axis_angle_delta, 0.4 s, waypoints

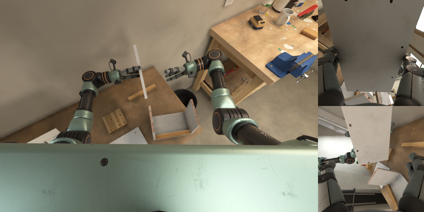R 527 -32 293, -23 95 -21, 48 -8 -88, 126, tips 0 -90 136, 12 89 137, -12 89 137. L 554 102 294, 23 -97 3, -50 -9 86, 126, tips 0 81 142, 12 -81 143, -12 -81 143. Base. Camera 116 1 820, 42 0 -91, 1 -100 0

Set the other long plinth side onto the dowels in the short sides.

right position: 1.1 1.6 0.3; rotation: 0.89 -0.12 0.43 4.5; thumb: 0.0 0.0 0.0; index: 0.0 0.0 0.0; middle: 0.0 0.0 0.0
left position: 0.9 -2.7 1.3; rotation: -0.98 0.18 -0.12 5.3; thumb: 0.0 -3.8 0.9; index: 0.0 3.4 0.9; middle: 0.0 3.0 0.9
